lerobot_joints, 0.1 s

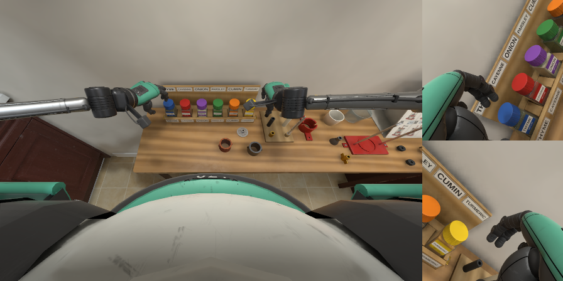R joints 91 63 -120 129 16 -68 89, 442 -220 1001, 20 -18 -96, 98 1 21, 54, tips 15 13 124, 24 81 125, 7 81 126, -10 40 66, -21 39 59. L joints 94 74 -123 127 17 -32 58, 439 205 1001, 30 5 -95, -80 56 -22, 53, tips 15 -13 124, 24 -81 125, 6 -81 125, -10 -41 66, -22 -39 59. Torso joints 395. Base. Head 0 63. Camera 69 0 1433, 44 0 -90, 0 -100 0
{"right_j1.pos": 91.4, "right_j2.pos": 62.8, "right_j3.pos": -120.4, "right_j4.pos": 128.6, "right_j5.pos": 16.3, "right_j6.pos": -68.4, "right_j7.pos": 88.9, "right_grip.pos": 56, "right_thumb_x.pos": 14.5, "right_thumb_y.pos": 12.7, "right_thumb_z.pos": 124.4, "right_index_x.pos": 23.8, "right_index_y.pos": 81.0, "right_index_z.pos": 125.3, "right_middle_x.pos": 6.6, "right_middle_y.pos": 81.4, "right_middle_z.pos": 125.6, "right_ring_x.pos": -9.6, "right_ring_y.pos": 40.3, "right_ring_z.pos": 65.7, "right_little_x.pos": -21.5, "right_little_y.pos": 39.4, "right_little_z.pos": 59.1, "left_j1.pos": 93.9, "left_j2.pos": 74.5, "left_j3.pos": -123.2, "left_j4.pos": 126.8, "left_j5.pos": 16.5, "left_j6.pos": -31.9, "left_j7.pos": 57.6, "left_grip.pos": 55, "left_thumb_x.pos": 15.2, "left_thumb_y.pos": -12.6, "left_thumb_z.pos": 124.1, "left_index_x.pos": 23.6, "left_index_y.pos": -81.0, "left_index_z.pos": 125.2, "left_middle_x.pos": 6.3, "left_middle_y.pos": -80.6, "left_middle_z.pos": 125.4, "left_ring_x.pos": -9.6, "left_ring_y.pos": -40.6, "left_ring_z.pos": 65.9, "left_little_x.pos": -21.7, "left_little_y.pos": -39.3, "left_little_z.pos": 59.2, "t1.pos": 395.3, "forward.pos": 0.0, "left.pos": 0.0, "turn_left.pos": 0.0, "pan.pos": -0.1, "tilt.pos": 63.0}

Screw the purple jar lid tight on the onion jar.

{"right_j1.pos": 91.4, "right_j2.pos": 63.0, "right_j3.pos": -120.4, "right_j4.pos": 128.9, "right_j5.pos": 16.3, "right_j6.pos": -68.5, "right_j7.pos": 88.9, "right_grip.pos": 55, "right_thumb_x.pos": 14.5, "right_thumb_y.pos": 12.9, "right_thumb_z.pos": 124.4, "right_index_x.pos": 24.4, "right_index_y.pos": 80.7, "right_index_z.pos": 126.0, "right_middle_x.pos": 6.6, "right_middle_y.pos": 81.2, "right_middle_z.pos": 125.6, "right_ring_x.pos": -9.6, "right_ring_y.pos": 40.5, "right_ring_z.pos": 65.8, "right_little_x.pos": -20.7, "right_little_y.pos": 39.4, "right_little_z.pos": 59.3, "left_j1.pos": 94.1, "left_j2.pos": 74.8, "left_j3.pos": -123.3, "left_j4.pos": 126.9, "left_j5.pos": 16.7, "left_j6.pos": -31.7, "left_j7.pos": 57.3, "left_grip.pos": 55, "left_thumb_x.pos": 15.4, "left_thumb_y.pos": -12.8, "left_thumb_z.pos": 124.1, "left_index_x.pos": 23.6, "left_index_y.pos": -81.0, "left_index_z.pos": 125.1, "left_middle_x.pos": 6.4, "left_middle_y.pos": -80.6, "left_middle_z.pos": 125.5, "left_ring_x.pos": -9.6, "left_ring_y.pos": -40.7, "left_ring_z.pos": 66.1, "left_little_x.pos": -21.3, "left_little_y.pos": -39.2, "left_little_z.pos": 58.7, "t1.pos": 395.3, "forward.pos": -0.1, "left.pos": 0.0, "turn_left.pos": 0.0, "pan.pos": -0.1, "tilt.pos": 63.0}
